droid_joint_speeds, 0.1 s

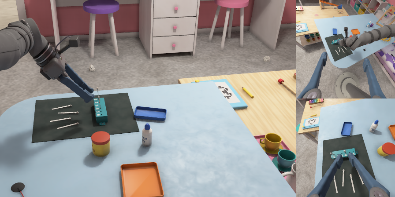R joints 76 28 -100 98 62 -90 -60, 639 -116 82, 61 -11 -79, -18 -98 0, 20. L joints 88 50 -69 139 -127 83 27, 428 46 360, 42 -53 -73, -70 -70 11, 124. Camera 440 -1063 656, 33 79 -52, 93 -37 2

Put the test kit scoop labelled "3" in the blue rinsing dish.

[-0.08, -0.09, -0.01, -0.34, -0.13, 0.28, -0.21, 0.84, 0.00, 0.00, 0.00, 0.00, 0.00, 0.00, 0.00, 0.00]
